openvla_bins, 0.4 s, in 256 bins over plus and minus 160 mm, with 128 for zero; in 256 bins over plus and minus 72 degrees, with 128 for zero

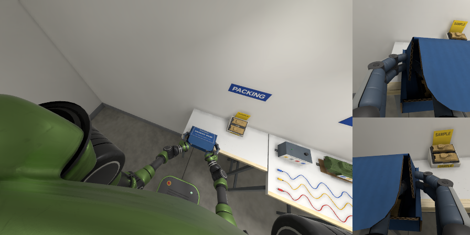R 286 204 913, 33 -70 64, 94 28 -18, 0, tips 0 -2 142, 12 13 146, -12 14 145. L 118 141 953, 50 -62 60, 86 43 -27, 1, tips 0 3 143, 12 -16 146, -12 -15 146. Base. Camera 964, 0 -54 -84

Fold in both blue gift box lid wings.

128 128 128 128 128 128 0 128 128 128 128 128 128 128 128 128 90 147 109 123 125 130 48 128 140 129 128 124 128 128 121 128 128 128 128
